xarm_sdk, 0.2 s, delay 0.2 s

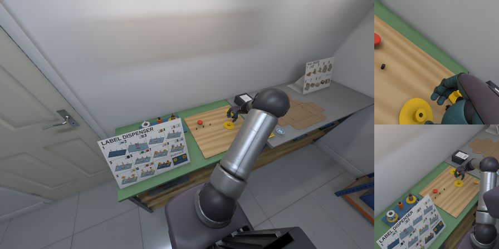R 504 -433 89, 0 0 -100, 100 -4 0, 35, tips 15 22 124, 24 72 125, 7 71 125, -10 40 66, -21 39 60. Base. Camera 15 122 763, 62 -25 -75, -37 -93 0
arm.set_servo_cartesian([504.2, -433.0, 88.7, -179.9, 0.0, 87.7])
arm.set_gripper_position(309)
arm.move_thumb(15.1, 21.5, 124.0)
arm.move_index(23.7, 71.7, 125.0)
arm.move_middle(6.6, 71.2, 124.9)
arm.move_ring(-9.7, 40.0, 66.2)
arm.move_little(-21.4, 38.8, 59.7)
base.move(0.0, 0.0, 0.0)

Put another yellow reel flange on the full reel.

arm.set_servo_cartesian([504.8, -431.9, 50.5, -179.9, 0.0, 87.7])
arm.set_gripper_position(301)
arm.move_thumb(15.2, 22.9, 124.0)
arm.move_index(23.7, 70.3, 125.1)
arm.move_middle(6.6, 71.0, 124.8)
arm.move_ring(-9.8, 40.4, 66.1)
arm.move_little(-20.7, 39.1, 59.2)
